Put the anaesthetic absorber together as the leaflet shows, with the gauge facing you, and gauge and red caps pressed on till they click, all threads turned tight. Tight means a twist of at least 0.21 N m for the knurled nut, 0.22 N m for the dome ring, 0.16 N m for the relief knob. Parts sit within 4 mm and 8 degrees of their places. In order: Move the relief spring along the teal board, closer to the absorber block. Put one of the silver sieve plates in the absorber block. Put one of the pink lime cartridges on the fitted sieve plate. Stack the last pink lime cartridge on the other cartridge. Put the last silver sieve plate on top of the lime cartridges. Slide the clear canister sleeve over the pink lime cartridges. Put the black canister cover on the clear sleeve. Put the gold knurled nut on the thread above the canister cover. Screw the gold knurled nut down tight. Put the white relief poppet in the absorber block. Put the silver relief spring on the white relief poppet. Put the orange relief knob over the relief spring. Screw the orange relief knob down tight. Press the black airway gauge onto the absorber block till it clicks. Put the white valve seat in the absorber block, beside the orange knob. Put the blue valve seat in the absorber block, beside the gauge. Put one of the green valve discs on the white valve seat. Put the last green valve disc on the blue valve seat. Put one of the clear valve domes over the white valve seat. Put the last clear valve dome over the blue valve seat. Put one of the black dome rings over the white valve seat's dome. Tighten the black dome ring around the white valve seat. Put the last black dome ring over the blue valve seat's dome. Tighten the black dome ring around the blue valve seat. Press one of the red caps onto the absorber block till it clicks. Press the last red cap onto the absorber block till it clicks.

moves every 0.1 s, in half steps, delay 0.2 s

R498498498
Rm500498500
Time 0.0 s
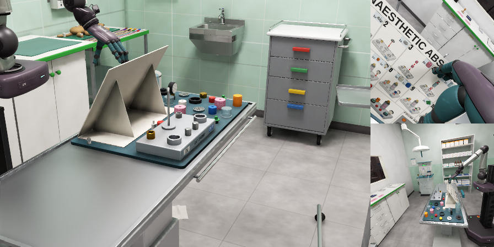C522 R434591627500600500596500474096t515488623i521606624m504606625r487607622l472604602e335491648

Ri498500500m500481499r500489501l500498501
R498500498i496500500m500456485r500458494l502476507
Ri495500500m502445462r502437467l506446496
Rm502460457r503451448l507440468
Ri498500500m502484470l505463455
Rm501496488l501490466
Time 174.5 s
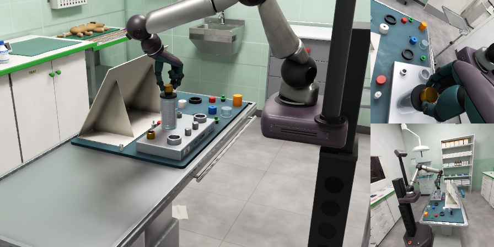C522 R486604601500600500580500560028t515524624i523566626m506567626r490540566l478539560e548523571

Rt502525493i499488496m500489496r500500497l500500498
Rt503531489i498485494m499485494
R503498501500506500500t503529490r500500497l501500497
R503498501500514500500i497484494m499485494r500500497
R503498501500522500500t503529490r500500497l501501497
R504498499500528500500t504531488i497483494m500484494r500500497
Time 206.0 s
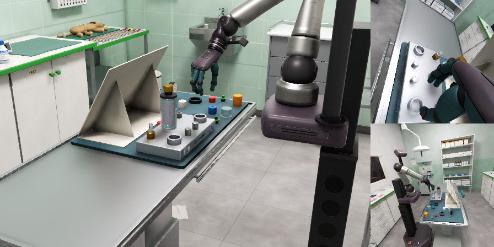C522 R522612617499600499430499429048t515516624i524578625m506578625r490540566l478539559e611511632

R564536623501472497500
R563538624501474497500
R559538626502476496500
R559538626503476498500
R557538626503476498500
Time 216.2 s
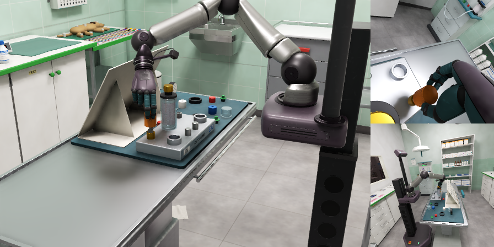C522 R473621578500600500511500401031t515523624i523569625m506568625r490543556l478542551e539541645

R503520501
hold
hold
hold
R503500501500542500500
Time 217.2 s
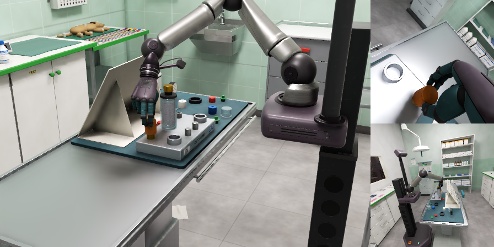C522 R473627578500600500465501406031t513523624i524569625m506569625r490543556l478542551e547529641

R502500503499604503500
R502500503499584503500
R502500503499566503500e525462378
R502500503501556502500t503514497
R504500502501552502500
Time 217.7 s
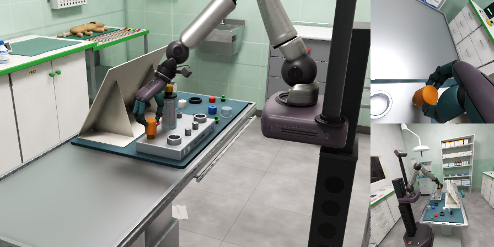C522 R473627578501600500408501461031t513523624i524568625m506569625r490543556l478542551e556513612

R503500501501552502500
R503500501500552500500e523498375
R503500501500552500500t502515497i499495499
R503500501501550502500
R503500501501550502500e523518389
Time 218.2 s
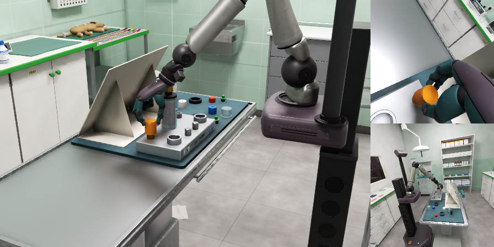C522 R473627578501600499400501498031t514523624i524569625m506569625r490543556l478542551e561511588

R503500501501554502500
R501502502502574499500e520538381
R501500502502594499500
R501500502503614501500
R503500501504626502500
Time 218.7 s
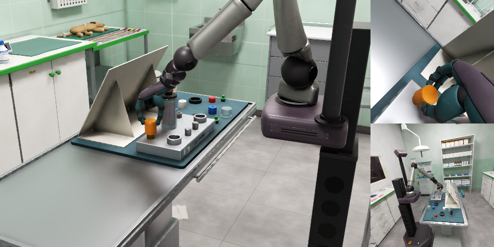C522 R473627578501600499410501543031t514523624i524569625m506568625r490543556l478542551e565517564

R503500501503632501500
R503500501503634501500
R503500501502636499500t503515497m500493498
R503500501502636499500
R503500501501636497500
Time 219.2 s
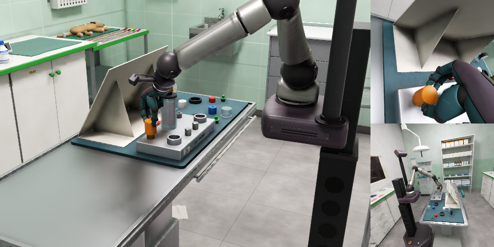C522 R473627578499600499481500598031t514522624i524568625m506568625r490543556l478542551e560535543

R503500501501634497500t503513497i499496499
R503500501501604497500
R503500501501562497500m500493498
Rt503514497
Rt503516497i499495499m500492498
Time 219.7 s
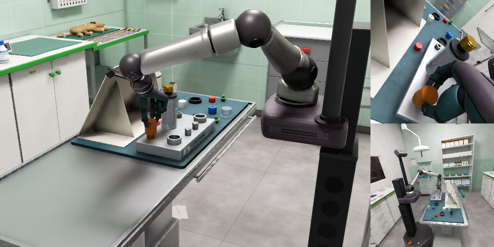C522 R473627578500600500559500581031t514522624i524568625m506568625r490543556l478542551e543549544

hold
R501500502
Rt503515497
Rt502509498i500497499m500495498
R501500502500498500500t500502500i500499500m500499500
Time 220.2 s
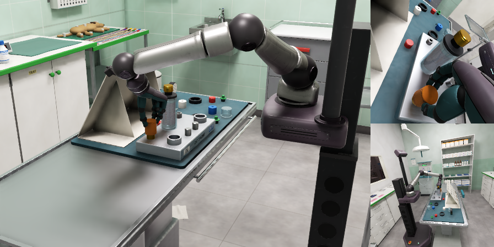C522 R473627578500600500562500579032t515522624i524569625m506569625r490543556l478542551e542549544

R501500502500484500500t500498500i500502500m500501500
R501500502500444500500t500497500i500504500m500504500
R503500501500406500500t501496500i500505500m500504500
R504496499500380500500
R504496499501368502500t500499500m500503500r500498504l500498502
R504496499501364502500i500501500r500499503l500499503
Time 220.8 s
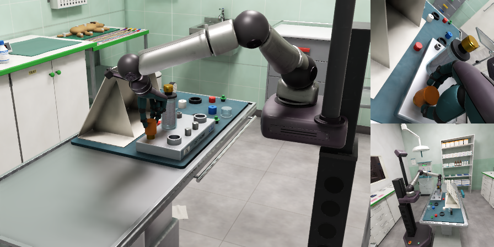C522 R472627578500600500532500595040t515518624i524573625m506573625r490543556l478542551e551543542

R504498499501364502500r500498507l501498505
R504498499501364502500l500499503
R504498499501366502500r500500504l500500503
R503498498500370500500r500500502l500500502
R503498498498378501500r500500502
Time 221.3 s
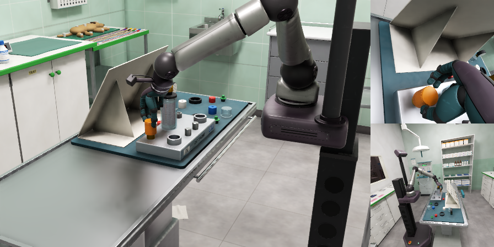C522 R473627578501600500440500580042t515518624i524575625m506575625r490541563l478540556e565524551

R503496498499398503500l501500501
R503494501499422503500l501500501e483460619
R502494499499438503500
R502496499499446503500l500499501
R501496502498448501500e480486614
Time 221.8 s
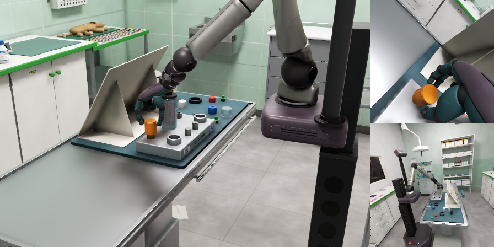C522 R473628578501600500401501517042t515518624i524575625m506575625r490541565l479540558e562513577

R502494503498450501500
R501494502498450501500r500500501
R501494502498450501500
R501496502498450501500e478516623
R501496502498450501500
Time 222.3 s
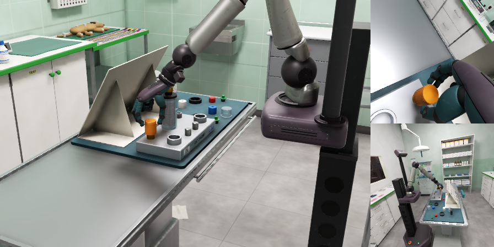C522 R473628578501600501402501480042t515518624i524575625m506575625r490541566l478539559e558512602

R503498501498440501500e477532618
R502498499498420501500
R502496499497400499500
R501494502497384499500
R501492504496374501500
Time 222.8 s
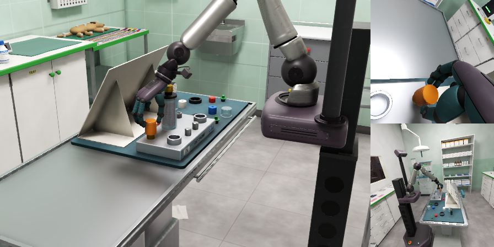C522 R473628578501600501421501439042t515518624i524575625m506575625r490541566l478539559e552520628

R502494503496368501500
R502498503497372499500
R502502503500408500500
R504504502
R506502501
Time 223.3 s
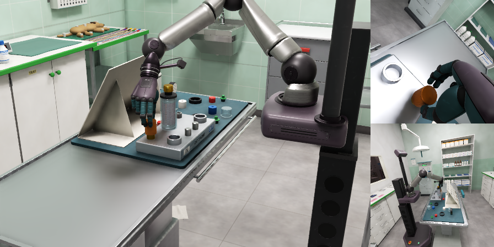C522 R472626578499600500498500400042t515518624i524575625m506575625r490541566l478539559e539542646

R506500501499494498500
hold
R503500501
hold
hold
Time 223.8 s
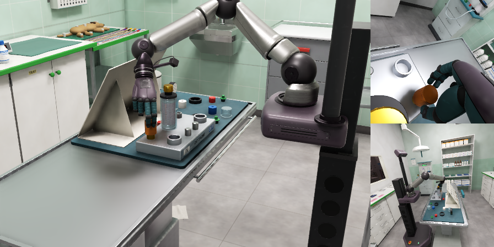C522 R473627578500600499512499401042t515518624i524575625m506575625r490541566l478539559e537544646

R503498501500502500500t500505500i500496500m500495500
R503498501500504500500
R503498501500508500500t500505500i500495500m500495500
R503498501500516500500t501504499i500499500m500498499r500500499
R503500501500550500500t501514497i499494499m500494498r500500498l500501498
R503500501501588502500t502523494i499490498m499489496r500500497l501500497
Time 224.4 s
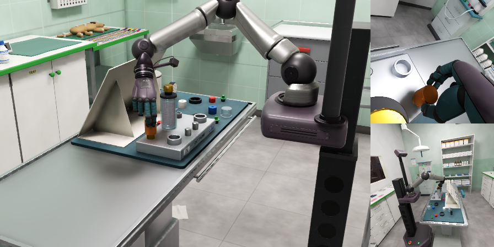C522 R473627578500600499508499400034t515522624i524571625m506571626r490541566l478539559e538543646

R503498501501616502500t503523494i499489498r500500497l501501497
R503498501500626500500t503522494m500490497r500500497l501501497
R503500501500624500500t503518496i499491498m500492498r500500497
R503500501500618500500t503515496i499493498m500493498r500500497l500500498
R503498501501602502500t503512498i499495499m500495499r500500497l500500498
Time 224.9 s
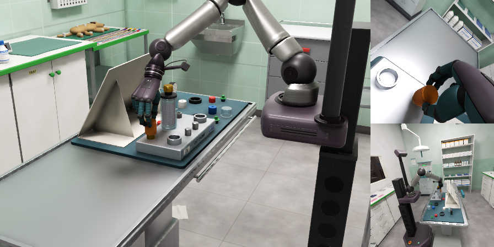C522 R473627578501600500445501416030t514524624i524569625m506569625r490541562l479540555e550524636

R501498502499582503500t504510498i499496499m500496499l500500498
R501498502499564503500t504508498i499497499m500497499r500501497l500501498
R503498501501554502500t503508499e523476379
R503498501501552502500t502508499m500498500l500501499
R503498501503550501500t502513497i499495499m500496499r499501499
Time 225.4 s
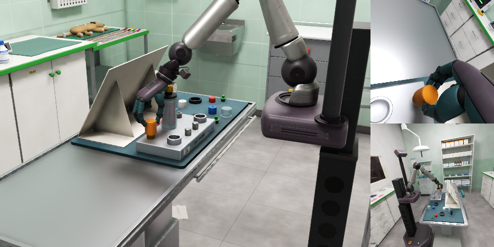C522 R473627578501600499406500467031t515523624i524570625m506569625r490541558l479541552e557512606

R503498501501552502500t502514497i499494499m500495499e523500372
R503498501502552499500r500501499
R500498500502552499500t502512498r500501499
R500498500503552501500e521520387
R501498502503560501500
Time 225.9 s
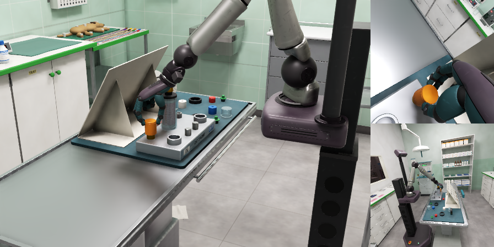C522 R473627578500600499400501504031t514524624i524570625m506569625r490542556l478541551e562512582

R501498502503580501500t503511498i499495499m500496499
R501498502503600501500t503510498i500496499m500497499e519562358
R500498500503618501500t502509498
R500498500503626501500t501508499i500497500
R500498500503632501500m500498500
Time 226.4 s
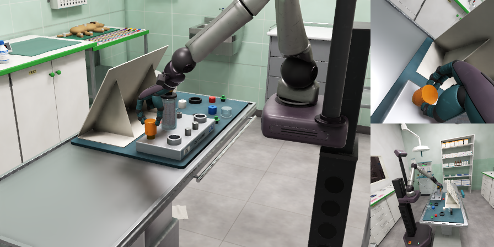C522 R473627578500600499422501563032t515523624i524569625m506569625r490543556l478541551e566521556

R502498499503632501500
R503498501502632499500t503509498
R503500501501632497500t503507499i499499500m500499500r500500501
R501500502501632497500t503506499r500499502l501499502
R501500502501624497500t503504499i500499499m500499499r500499503
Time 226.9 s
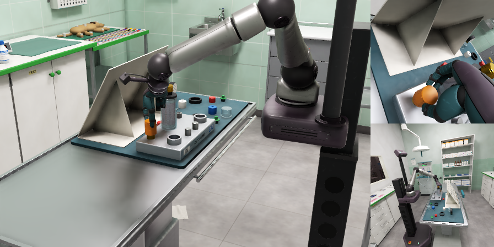C522 R473627578499600500496500600032t514522624i524569626m507569626r490543556l478541551e555539542

R503500501501586497500m500499499r500499503l500499503
Rt503503500i500499500r500499503l500499503
R504498502499516498500t503507499i499498500m500497499
Rt504512498i499495499m500495499l501500500
Rt503515497i499494498m499494498r500501498l501501498
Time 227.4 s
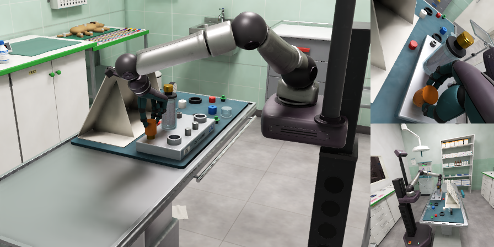C522 R473627578499600501558500581033t514522624i524570625m506570625r490541561l478540555e543548544

Rt502509498i500497499m500497499r500500498
Rt501504500i500499500m500499500r500500499l500500499
R502498503500496500500t500499500i500501500m501501500r500499502l500499501
R502498503500470500500t500497500i500502500m500503500
R501498502500428500500t500496500i500505500m500505500r500500501l500500501
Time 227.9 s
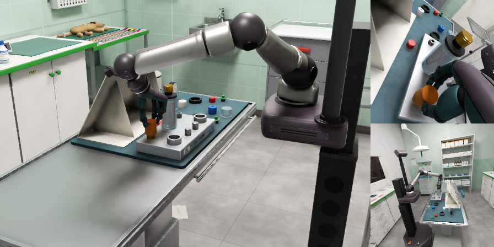C522 R473627578500600500559500581033t514522625i524570625m506570625r490541560l479540554e543548544

R503498501500392500500l500500501
R504498499500374500500m500503500
R504498499500366500500r500500502l500500502
R503498498500364500500t501500500
R503500498501364502500r500500502
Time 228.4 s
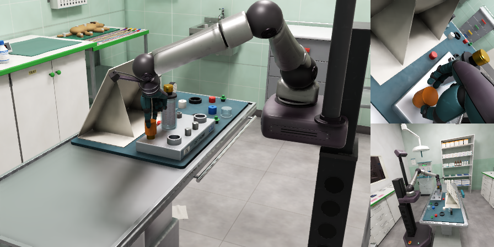C522 R472627579500600499493501600042t514518625i524575625m506575625r490541562l478539556e557537543

R505500497501364502500r500500502l501500502
R505500497501370502500
R506500498501376502500
R504498499499388503500r500500501
R503496498499408503500l500500501
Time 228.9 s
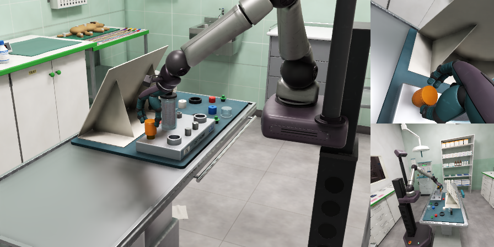C522 R473628578501600500415501552043t515518625i524575625m506575625r490541564l479539559e565519560

R502494499498428504500r500500501e481466620
R502494499499442503500
R503496501498448501500
R501496502498450501500
R501496502498450501500e477498625
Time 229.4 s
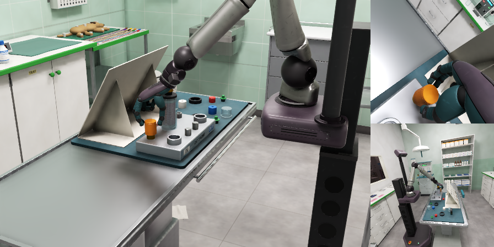C522 R473628578501600501400501500043t515518625i524575625m506575625r490541566l479539559e561512585

R501494502498448501500
R502494499498448501500e479514624
R501494502498448501500
R503496501498448501500e480528611
R503498501497434499500e475544625
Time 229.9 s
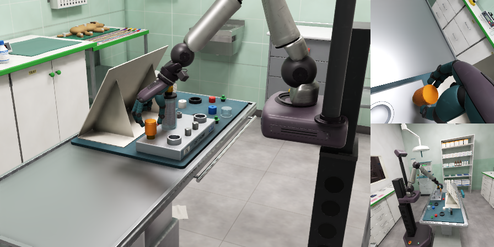C522 R473628578500600501407501463043t515518625i524575625m506575625r490541566l479539559e556513610

R502498499497412499500
R501496502497392499500
R501494504497378502500
R501494504497372502500
R502498503498368501500
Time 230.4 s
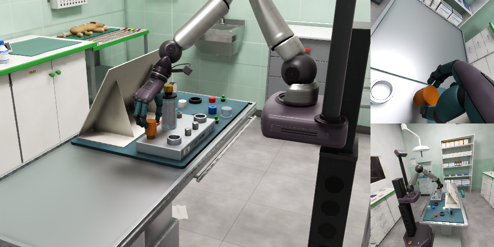C522 R473627577500600501447501415043t515518625i524575625m506575625r490541566l479539559e549527638

R502500503499386498500
R504502502499426498500
R504504502501464497500
R506502501
hold
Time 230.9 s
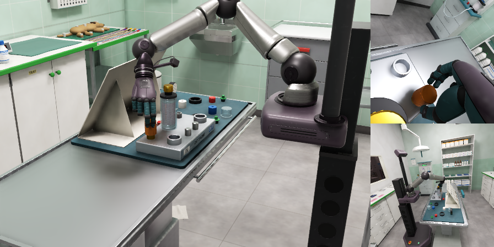C522 R473627578500600500514500401042t515518625i524575625m506575625r490541566l479539559e537544646

hold
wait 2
R503500501500502500500t500506500i500496500m500495500
R503498501500504500500
R503498501500506500500i500496500m500495500
R503498501500516500500t500504499i500499500m500498499
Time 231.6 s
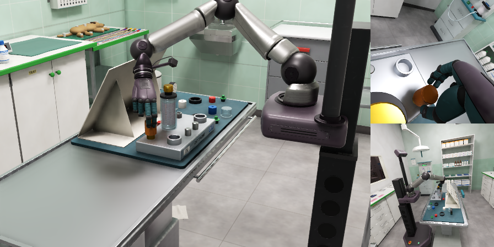C522 R473627578500600500515500401037t515521625i524573625m506573625r490541566l479539559e537544646

R503498501500550500500t501511497i500496499m500495498r500500498l500500498
R503498501501588502500t502518495i499493498m500492497r500500497
R503498501501616502500l501500497
R503498501499626503500t502515497r500500497
R503498501498626501500t502516496i499493499r500500497l501501498
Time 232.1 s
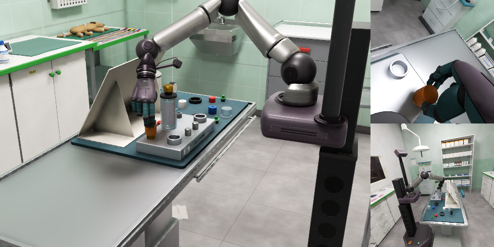C522 R473627578501600501473501404031t515524624i524570625m507570625r490541563l479539557e544534644

R503500501498620501500t502518496i499492499m499492498l500500498
R501498502499604503500t503517496i499493499m499493498r500500497l500500498
R501496502501582502500t503516497l500500498
R501496502501564502500t503514497i499494499m500494499r499501497l500501498e526460373
R501498502501554502500t503513497i499495499m500495499l500501498
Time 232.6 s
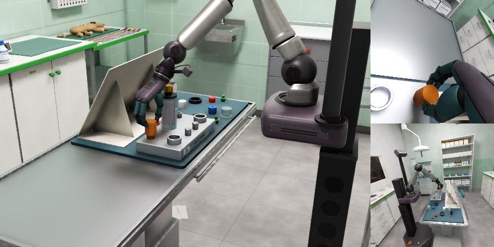C522 R473628578501600500412501453030t514524624i524570625m506570624r491541559l479540554e555515618

R501498502501552502500t502511497i499496499m500496499l500501498
R503498501501550502500t501509498m500497499r500501499
R502498499501550502500l500501499e524498374
R501498502501550502500t501511498m500496499r500501499
R501498502501552502500t502513497i499494499m500495499r500501499
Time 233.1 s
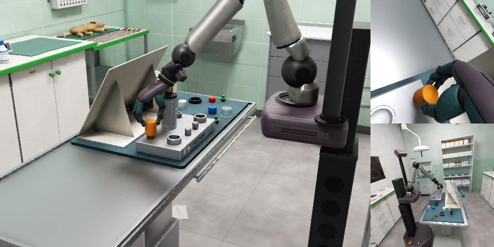C522 R473628578500600499401500490031t515524624i523570625m506570625r490542557l478541551e559511593

R501496502502552499500t502514497e521518387
R501498502502558499500e521526387
R501498502502578499500t502513497e521540373
R501498502503598501500
R501498502503614501500t501512498i500495499
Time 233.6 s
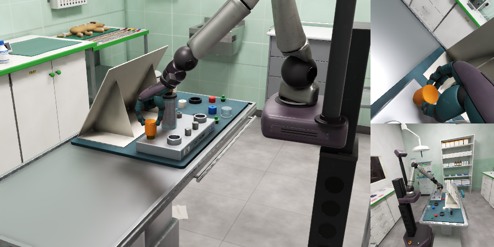C522 R473628578501600499403501525031t515524624i523570625m506570625r490543556l478542551e564515569

R501496502503624501500
R501498502503630501500t501511498m500497499
R501498502503632501500i499497499
R501498502502634499500t501509498m500499499
R501498502500634500500t502508499i499499500
